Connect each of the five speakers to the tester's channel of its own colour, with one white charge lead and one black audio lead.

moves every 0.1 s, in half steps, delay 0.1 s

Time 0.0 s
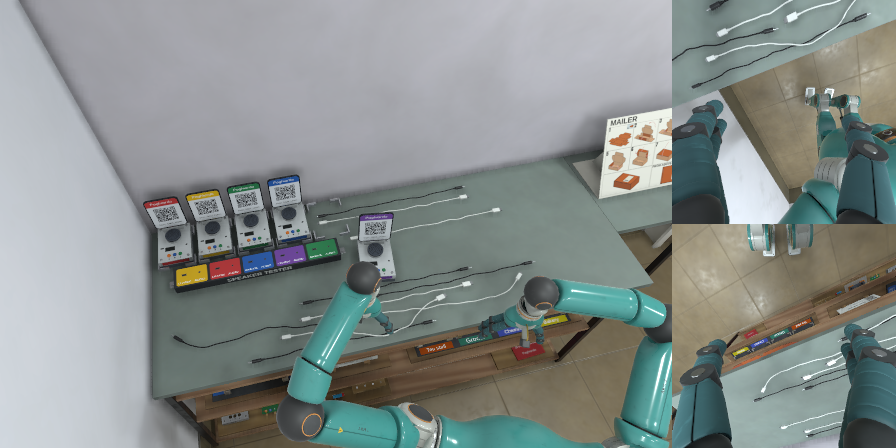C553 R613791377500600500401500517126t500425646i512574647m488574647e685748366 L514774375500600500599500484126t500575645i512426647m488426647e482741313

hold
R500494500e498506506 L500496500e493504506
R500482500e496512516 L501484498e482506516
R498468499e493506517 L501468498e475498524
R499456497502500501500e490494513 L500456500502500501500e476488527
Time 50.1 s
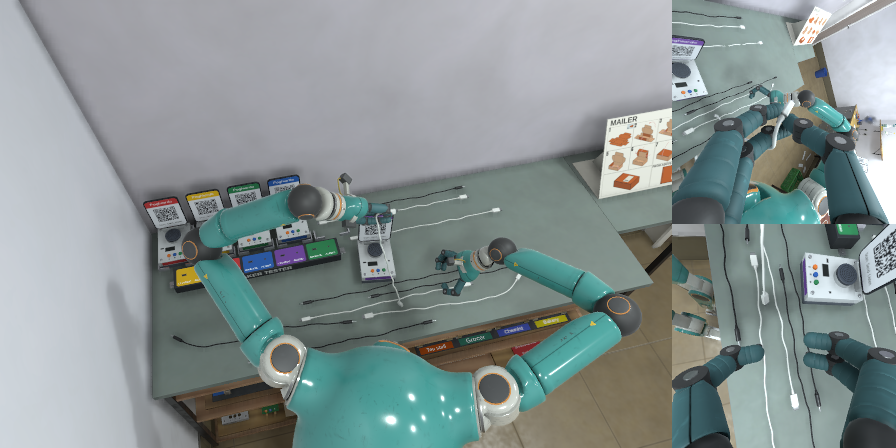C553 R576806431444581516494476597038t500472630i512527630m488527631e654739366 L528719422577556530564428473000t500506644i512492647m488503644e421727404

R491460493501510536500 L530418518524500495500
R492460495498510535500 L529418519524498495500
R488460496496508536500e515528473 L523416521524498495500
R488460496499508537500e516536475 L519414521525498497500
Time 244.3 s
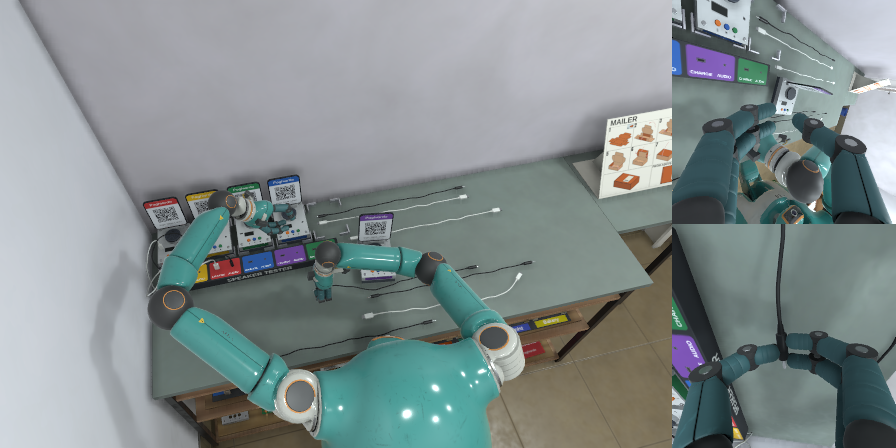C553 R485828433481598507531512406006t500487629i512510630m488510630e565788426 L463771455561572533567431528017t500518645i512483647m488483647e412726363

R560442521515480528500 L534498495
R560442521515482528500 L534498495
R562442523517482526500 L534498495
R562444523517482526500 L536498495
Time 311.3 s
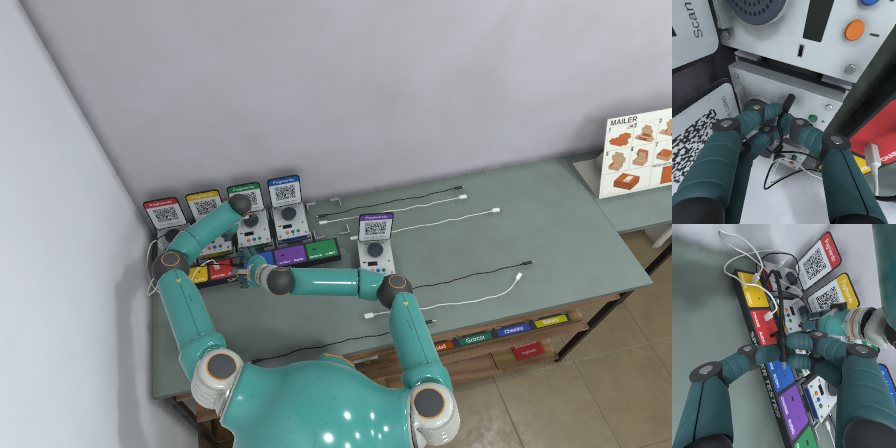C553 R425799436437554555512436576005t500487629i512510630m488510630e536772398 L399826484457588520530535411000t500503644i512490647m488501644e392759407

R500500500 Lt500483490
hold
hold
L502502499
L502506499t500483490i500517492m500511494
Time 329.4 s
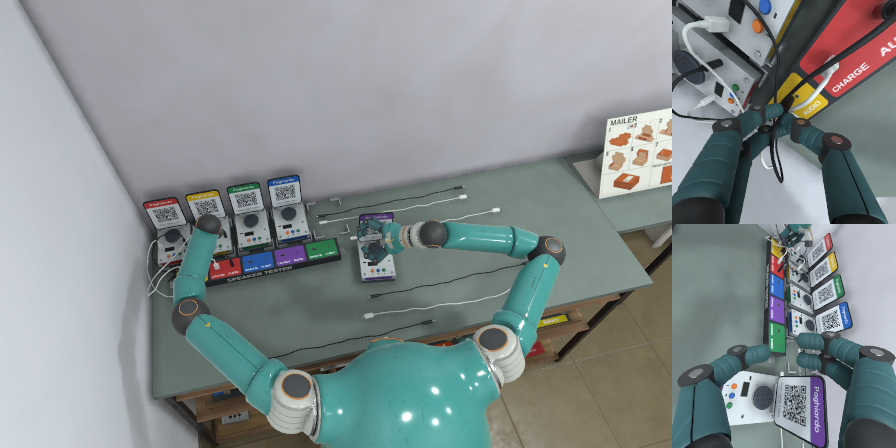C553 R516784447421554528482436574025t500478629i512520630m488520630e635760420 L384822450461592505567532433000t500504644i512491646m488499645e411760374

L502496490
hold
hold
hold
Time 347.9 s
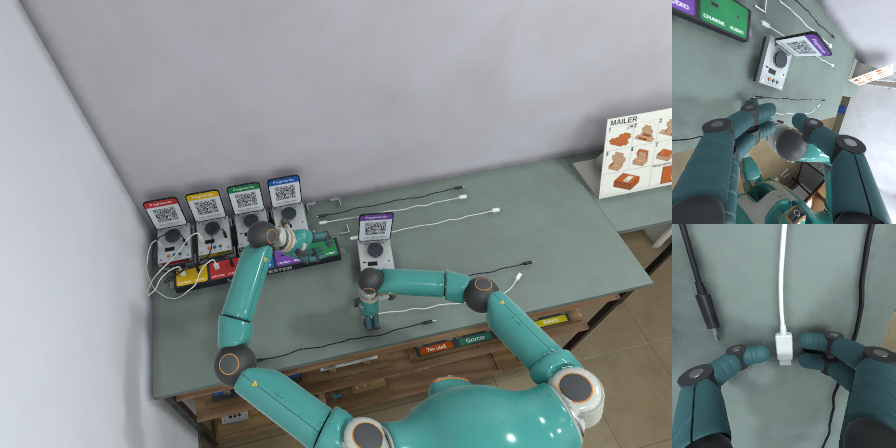C553 R522846417500600500522500403028t500477629i512522630m488522630e594778400 L490771431561572533566431530017t500518646i512483646m488483647e443754343

Rt500504498i500496499m500496499
Rt500504499
R500508500i500497500m500496500
Rt500502500i500497500
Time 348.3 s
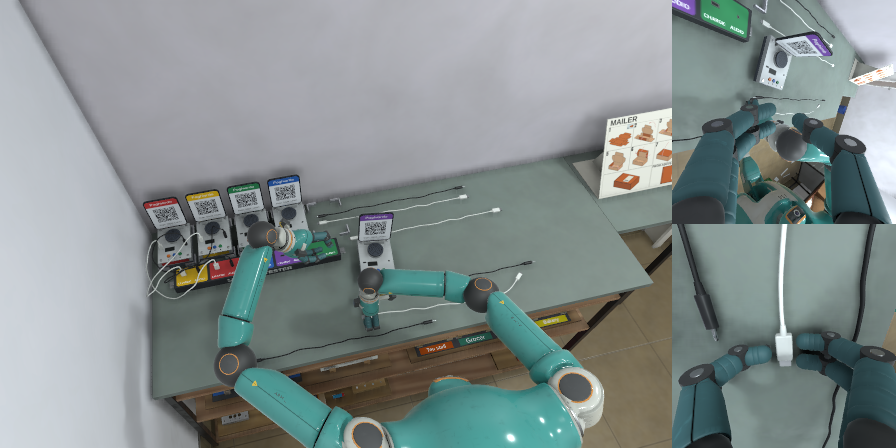C553 R522846417500600500522500403022t500480627i512519629m488519628e594778400 L489772432561572533566431530017t500518646i512483646m488483647e443754343

Rt500502500
Rt500502500m500498500
Rt500502500i500498500m500497500
Ri500498501m500497501
Rt500502501
Ri500498501m500498501
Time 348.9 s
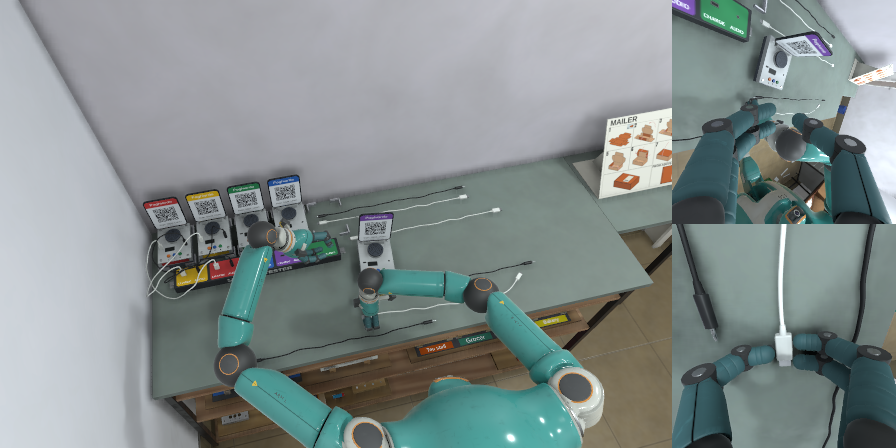C553 R522846417500600500522500403016t500482627i512516628m488515628e594778400 L489771432561572533566431530017t500518646i512483646m488483647e443754343

Rt500502500i500497500
Rt500502500i500497500m500498500
R502504502m500497500
Rt500503500
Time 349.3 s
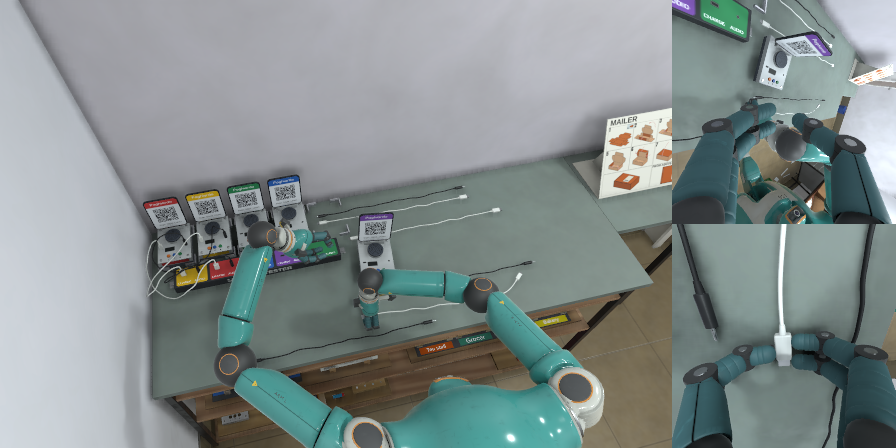C553 R522846417500600500522500403014t500484627i512514628m488515628e594778400 L489771432561572533566431530017t500518646i512483646m488483647e443754343

Ri500498500
hold
Rt500503499i500497500m500497500
hold
hold
R502502502
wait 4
R512478504 L508500498
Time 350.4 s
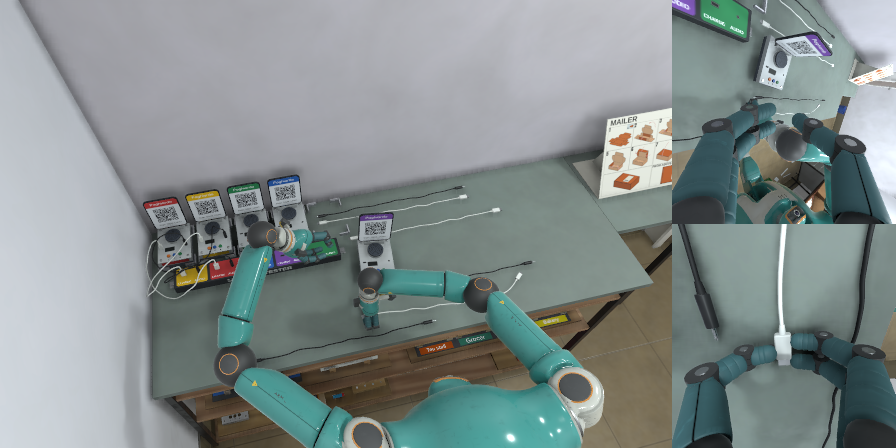C553 R522846417500600500522500403012t500484628i512514629m488514629e594778400 L489771432561572533566431530017t500518646i512483646m488483647e443754343

R522454507502498502500 L518498498
R530438509506490514500 L528496497
R538438507509484524500t500504499i500496499m500496499 L534498495
R542438507511482528500 L536498495
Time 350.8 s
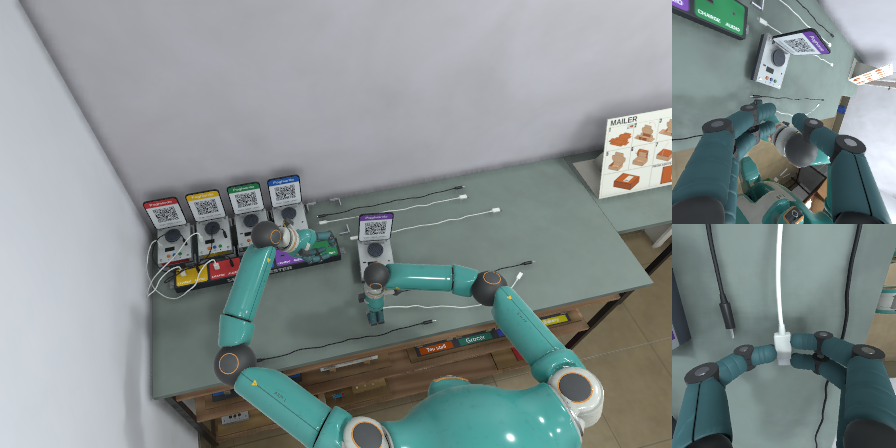C553 R526838418495600502526503403012t500484628i512514630m488514630e602774404 L493771431561572533566431530017t500518646i512483646m488483647e444754343

R542440507511482528500 L536498495502502500500
R544440509513482528500 L534498495
R544442509515482528500 L534498495
R546444509515482528500 L534498495
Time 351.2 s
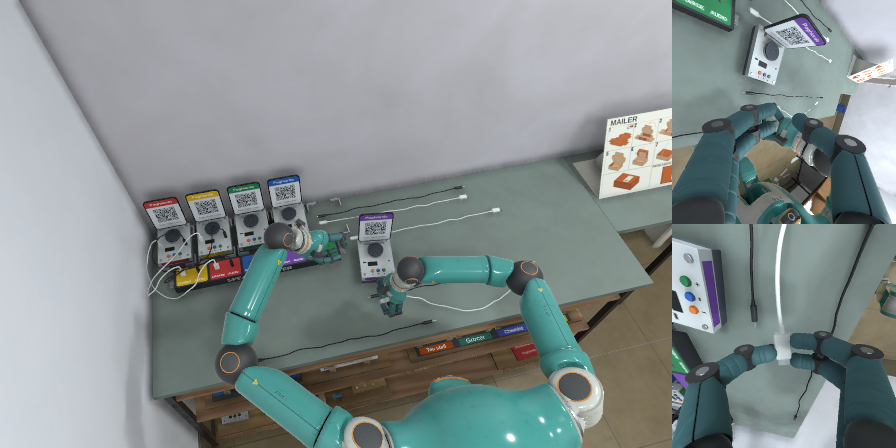C553 R535824420473596510536520409012t500484629i512513630m488513630e625771409 L501770430561572533566431529017t500518646i512483646m488483647e444754344

R546444511515482526500 L534498495
R546444511517482526500 L534498495
R546446509519484527500 L534498495
R548448509519484527500 L534498495
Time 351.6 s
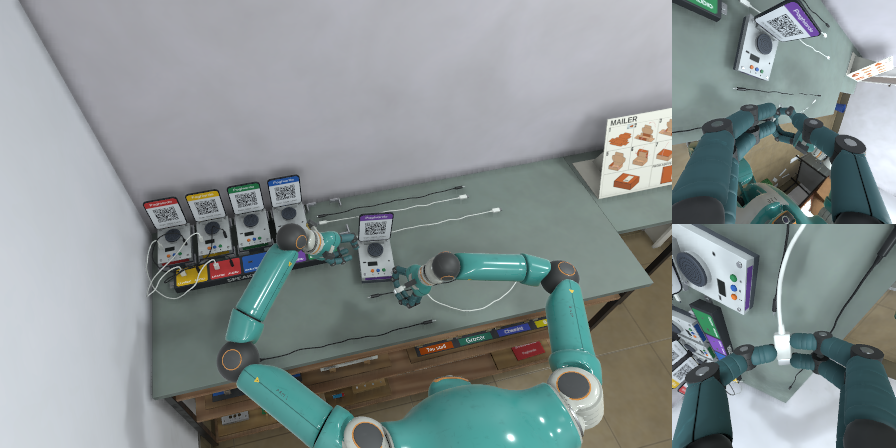C553 R545811422452586518542540418012t500484629i512513630m488513630e646769407 L508770429561572533566431529017t500518646i512483646m488483647e445753345

R548446511519484527500e589484466 L536498495e506490506
R548446511521486525500 L534498495
R548448511521486525500 L534498495
R546448511521486525500 L534500495
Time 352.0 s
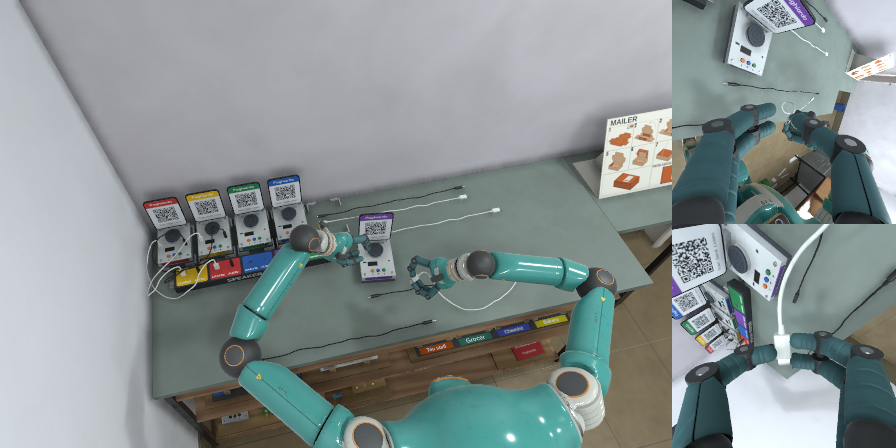C553 R555798425434571524540560431012t500484629i512513630m488513630e666766399 L516769428561572533566431529017t500518646i512483646m488483647e446752347

R546450511521488525500 L534498493
R542456511516492516500 L534498493
R532464509512492506500 L534500495
R516480504534478493500 L534500495
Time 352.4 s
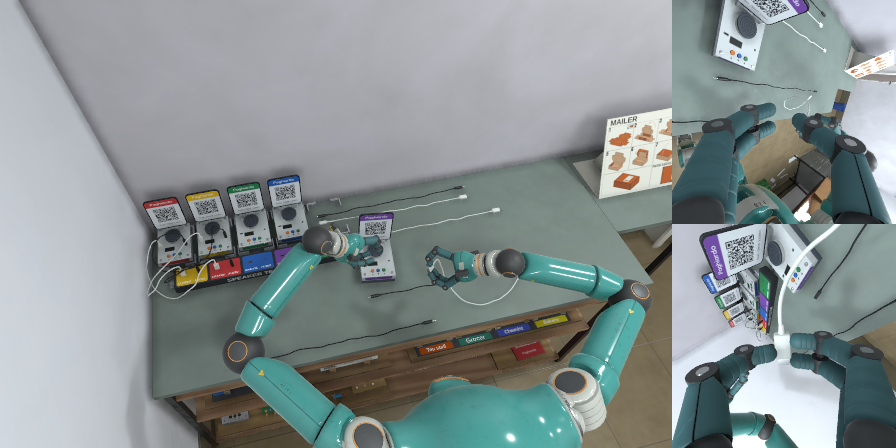C553 R565787427422556528535576445012t500484629i512513630m488513630e681762389 L524769426561572533566431529017t500518646i512483646m488483647e448751349

R504494502561458482500 L534500495
R500502500571450476500 L534500495
R500502502573448474500 L534500493
R500500500575448474500 L534500493
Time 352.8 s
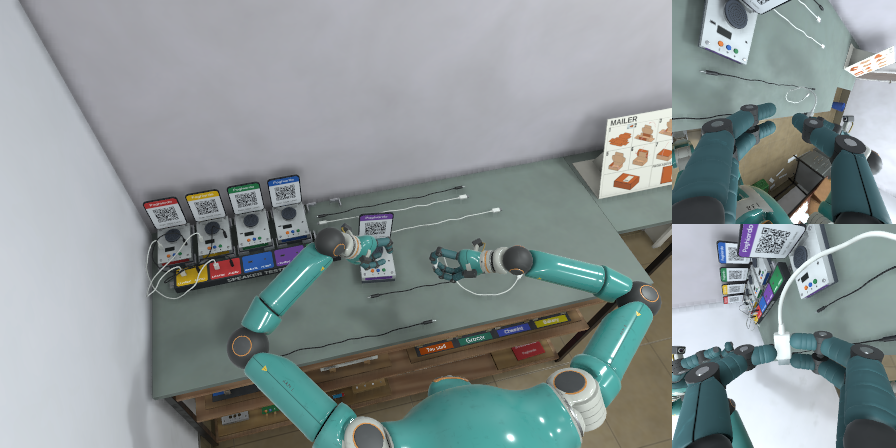C553 R567784428420554528553584488012t500484629i512513630m488513630e683761387 L531769425561572533566431529017t500518646i512483646m488483647e450751352

R500500500575448476500e502490498 L534500493
R500500500575448476500 L534500493
R500500500575448474500 L534500493
R500500500575448474500 L534502493
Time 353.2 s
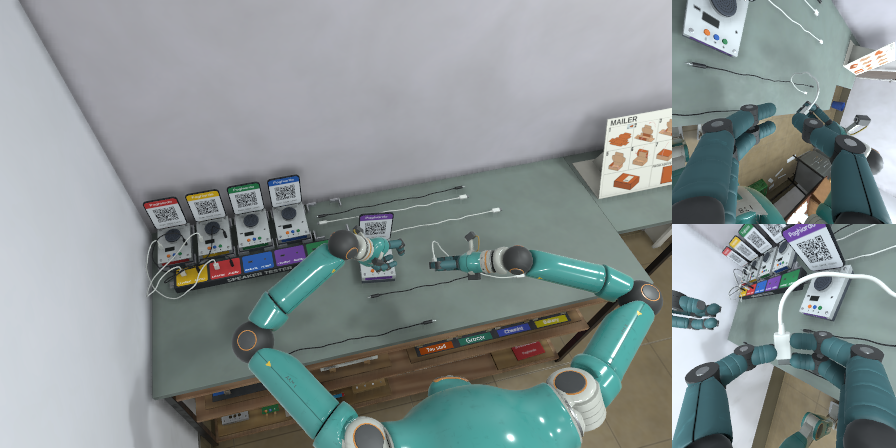C553 R567784428420553528559561553012t500484629i512513630m488513630e683759387 L539769424561572533566431529017t500518646i512483646m488483647e453750355

R500500500575448476500 L534504493
R500500500575448476500 L534504493
R500500500573448474500 L534504493
R500500500573448474500 L532506491
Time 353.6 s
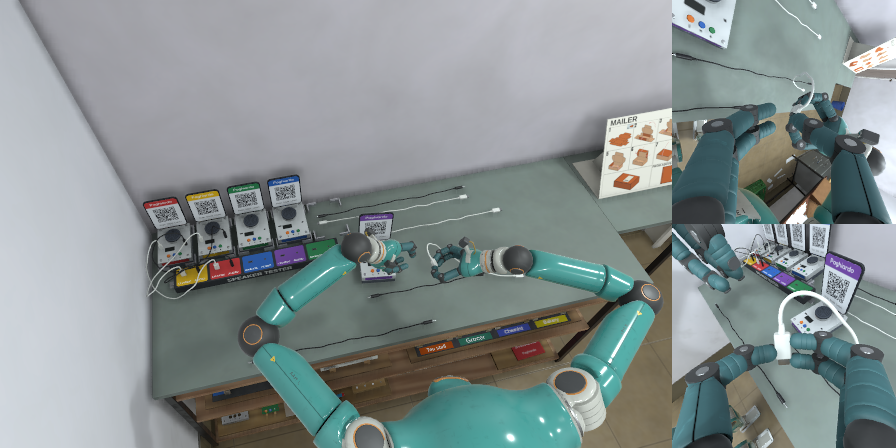C553 R567784428420553527537507593012t500484629i512513630m488513630e683759387 L546770422561572533566431529017t500518646i512483646m488483647e456750358

R500500500575448476500 L530506491
R500500500575448476500e498492500 L526506491
R500500500569452476500 L518506492
R500500500544470485500
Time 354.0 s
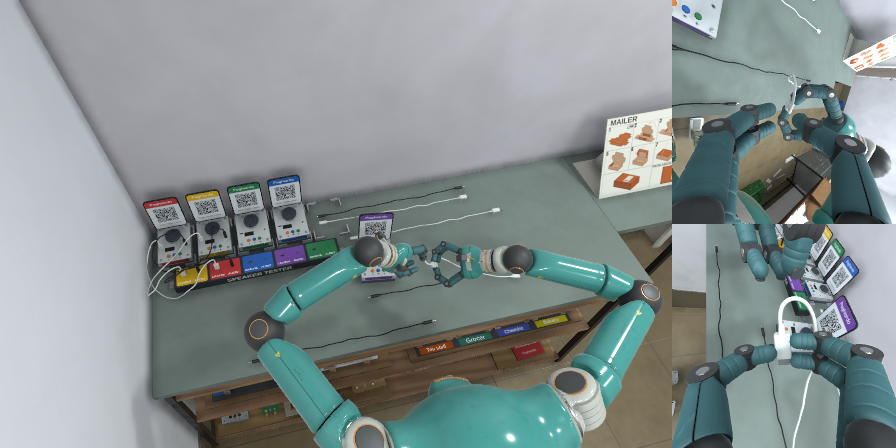C553 R567784428420554527496451587012t500484629i512513630m488513630e683758387 L553771420561572533566431529017t500518646i512483646m488483647e458749361

hold
hold
Ri500496498m500495498 L500500500
hold
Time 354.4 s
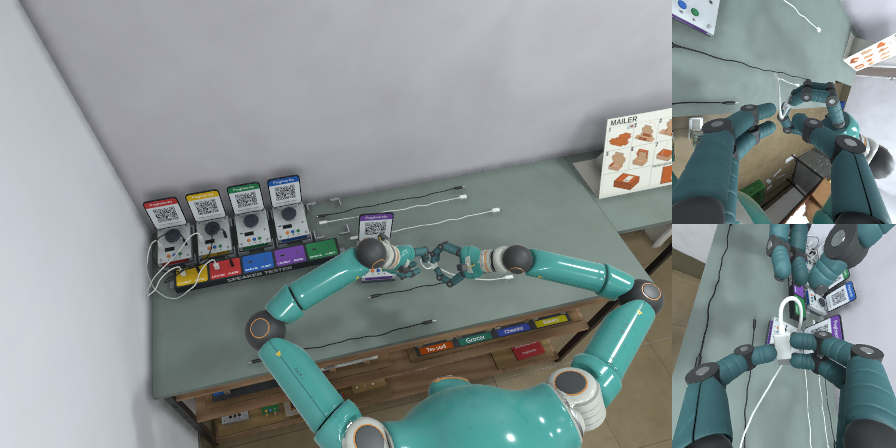C553 R567784428420554527482436574012t500484629i512513630m488513630e683758387 L554772420561572533566431529017t500518646i512483646m488483647e459750361

hold
hold
Rt500503499i500497498m500497498
hold
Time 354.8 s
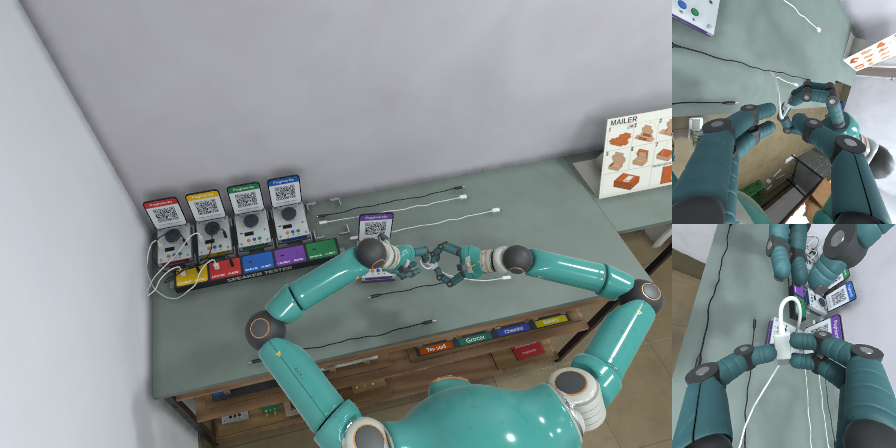C553 R567784428420554527482436575011t500484629i512513630m488513630e683758387 L554772420561572533566431529017t500518646i512483646m488483647e459750361

hold
Rt500503499i500497499 L508520512496492502500
L515536522492486506500
L520530519494490504500
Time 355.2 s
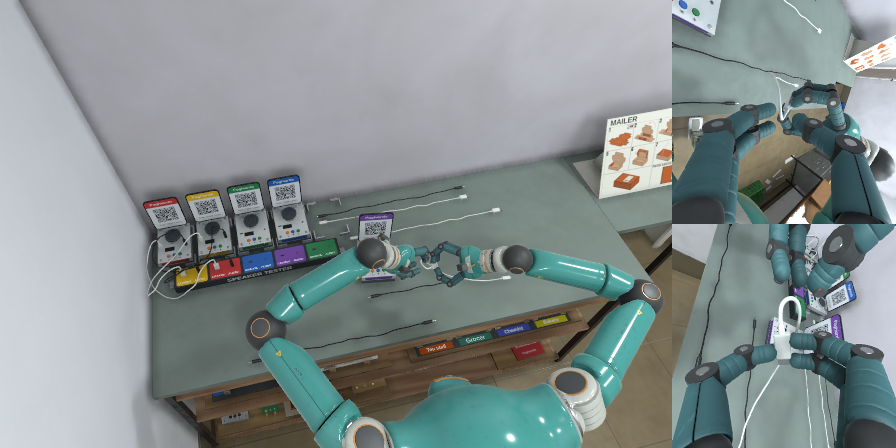C553 R567784428420554527482436575012t500484629i512513630m488513630e683758387 L555773421560573533566432532017t500518646i512483646m488483647e460750362

L518516510
L518508496
L520506485
L522504485
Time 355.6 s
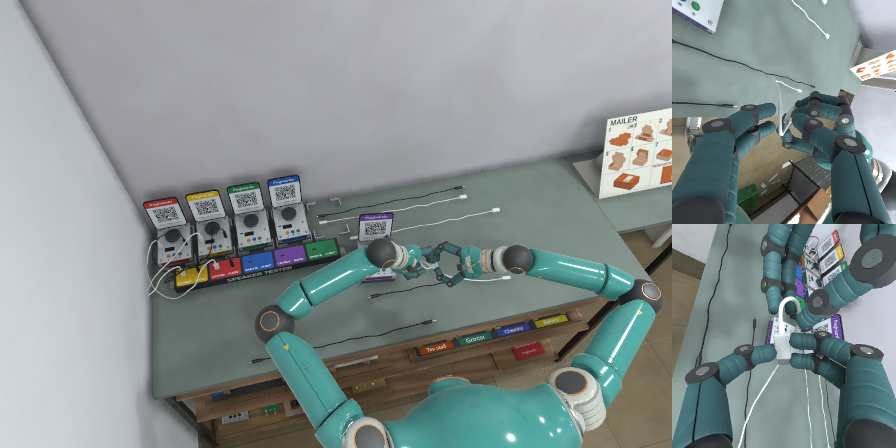C553 R567784428420554527482436575012t500484629i512513630m488513630e683758387 L559778423557575534566434536017t500518646i512483646m488483647e464751365

L524506489t500501500
L522508499e512494508
L516510506
L510510508
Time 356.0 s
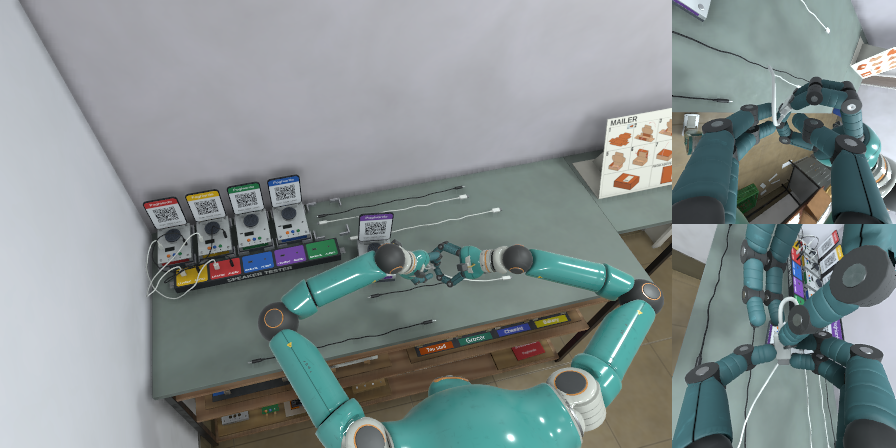C553 R567784428420554527482436575012t500484629i512513630m488513630e683758387 L564780421557575534566434536017t500518645i512483646m488483647e466750367

L508508506
L504504504
hold
hold
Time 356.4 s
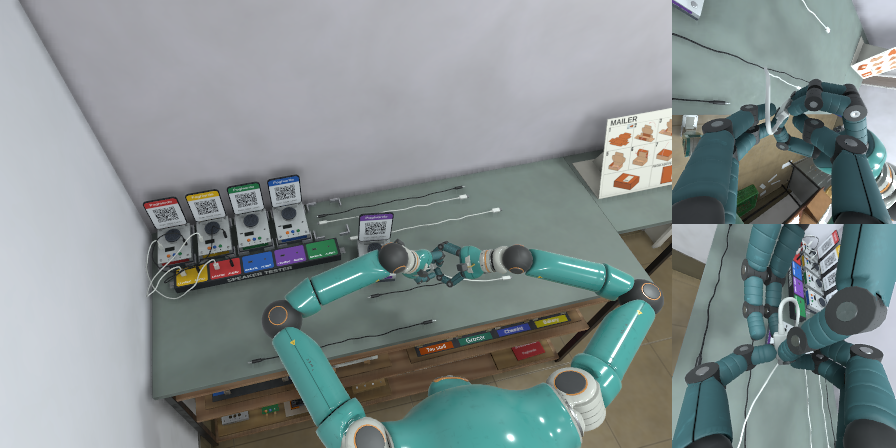C553 R567784428420554527482436575012t500484629i512513630m488513630e683758387 L565781422557575534566434536017t500518645i512483646m488483647e468750368

Lt500495500i500504500m500505500
hold
Lt500495500i500504500m500505500
Lt500495500i500504500m500505500
Lt500495500i500504500m500505500
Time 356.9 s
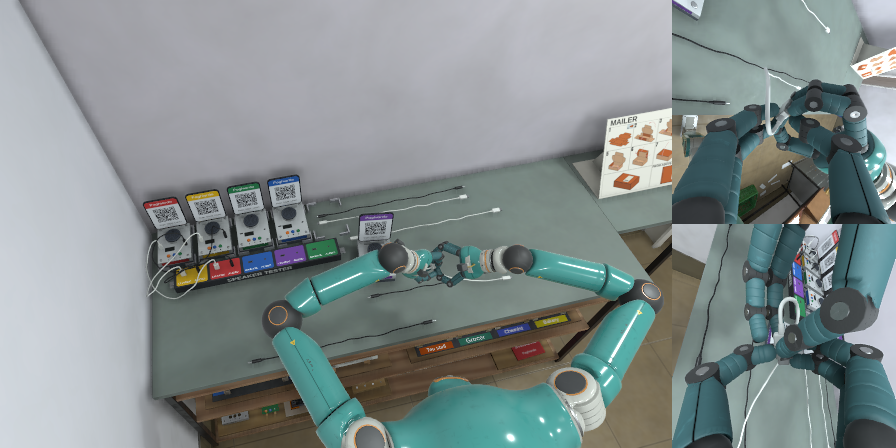C553 R567784428420554527482436575012t500484629i512513630m488513630e683758387 L565781422557575534566434536009t500514646i512487646m488488647e468750368

Rm500498499 Lt500495500i500505500m500505500
Lt500495500i500499500m500505500
Lt500498500i500501500m500501500
Lt500488494i500510496m500508496
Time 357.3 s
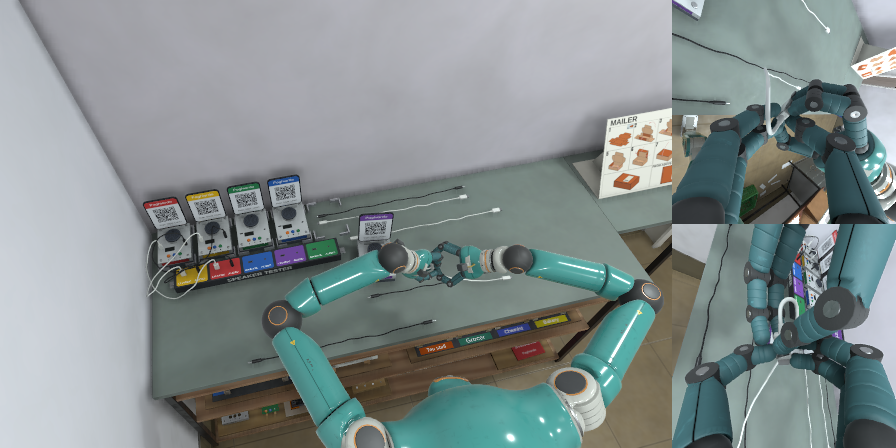C553 R567784428420554527482436575012t500484629i512513630m488513630e683758387 L565781422557575534566434536002t500509646i512488647m488492647e468750368

Lt500480489i500518492m500515492
Lt500479488i500519491m500515492
Li500520491m500512494
L500500500
Lt500481489i500521490m500510495
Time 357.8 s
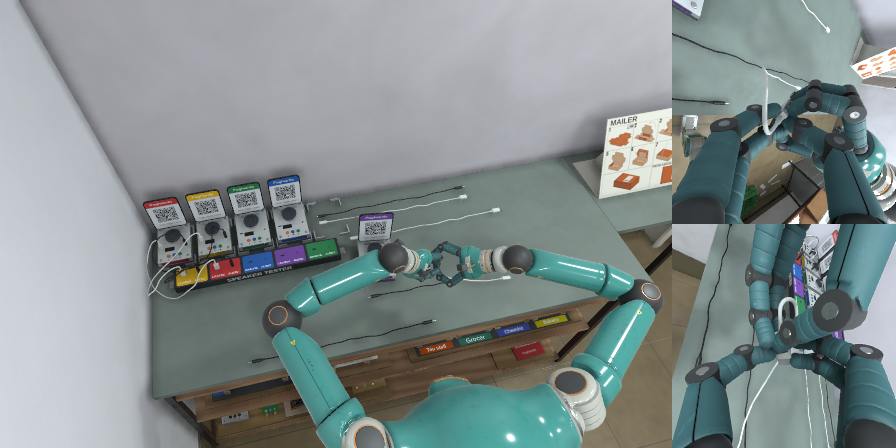C553 R567784428420554527482436575012t500484629i512513631m488513630e683758387 L565781422557575534566434536000t500506644i512489647m488500643e468750368

Lm500510495
Rt500502499i500499499m500499500 Lt500480488i500522490m500511494
Rt500500499i500499500m500499500 Lt500479487i500522489
Rt500498500i500502500m500502500 Lm500511494
Rt500497500i500503500m500503500 Lt500478487i500523489m500512494
Rt500496500i500504500m500505500 Li500524488m500512493
Rt500495500i500506500m500505500 Lt500478486
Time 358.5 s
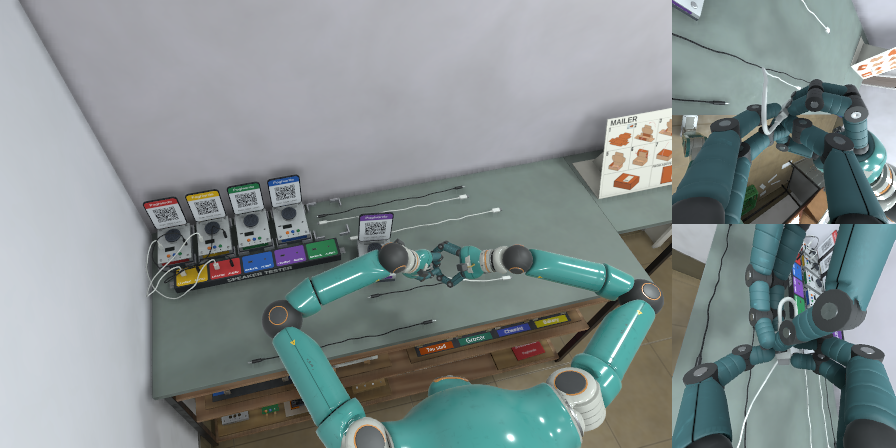C553 R567784428420554527482436575015t500482629i512515631m488514630e683758387 L565781422557575534566434536000t500506644i512489647m488501643e468750368

Rt500497500m500504500 Lt500477486m500513493
Li500525487m500513492
Rm500502501 Lt500476485i500526487
Lm500514492
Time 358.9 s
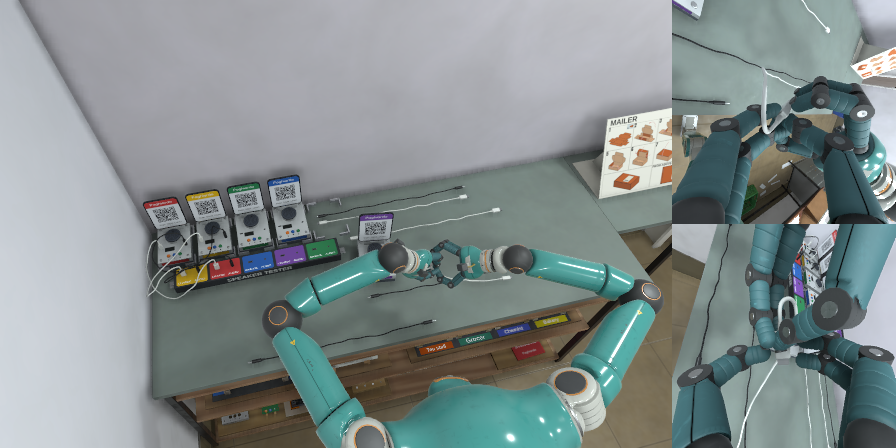C553 R567784428420554527482436575025t500478629i512520631m488520631e683758387 L565781422557575534566434536000t500505644i512489647m488502643e468750368

Lt500475484i500527486
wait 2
B500499500
B500494500
B500487500
B499480500
B499474499
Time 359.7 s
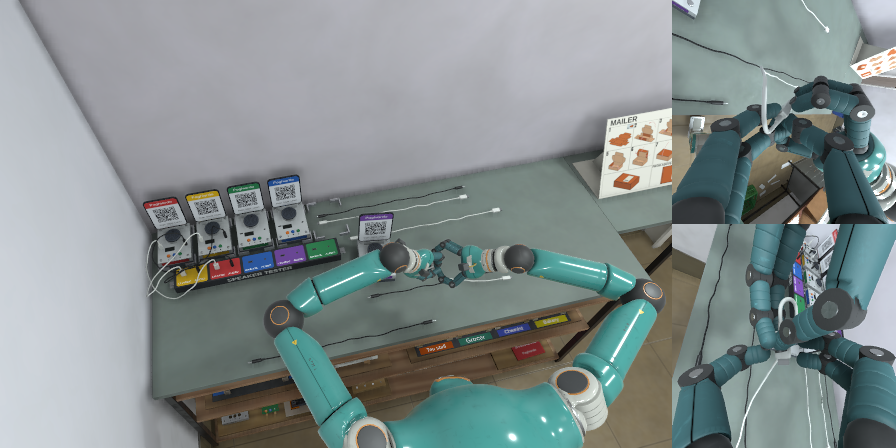C553 R569784428420554527482436575025t500478629i512521631m488520631e686758388 L567781423557575534565434536000t500505644i512489647m488502643e470750368

B499470499
B498468499
B498467500
B499468500
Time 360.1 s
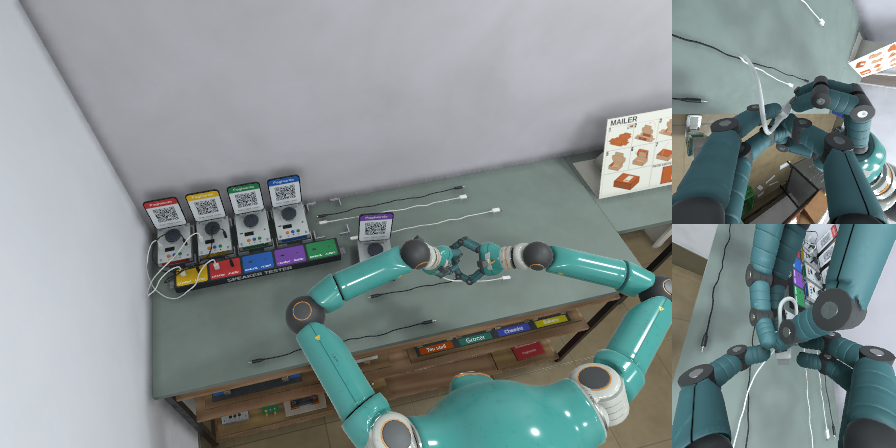C553 R582784431420554527482436575025t500478629i512521631m488520631e698758390 L581781425557575534566434536000t500505644i512489647m488502643e483750371

B499469499
B499472499
B499477500
Lt500476485i500528485 B499483500
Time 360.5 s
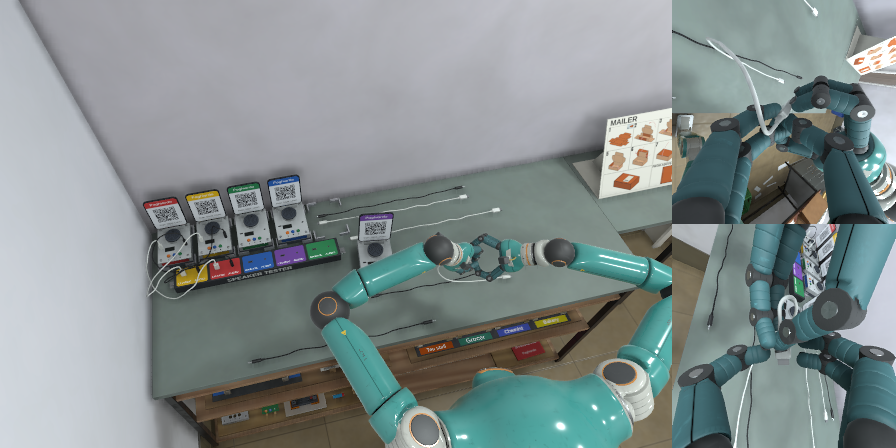C553 R596784434420554527482436575025t500478629i512521631m488520631e712758392 L595781428557575534566434536000t500505644i512489647m488502643e496750374

B499489500
hold
hold
hold
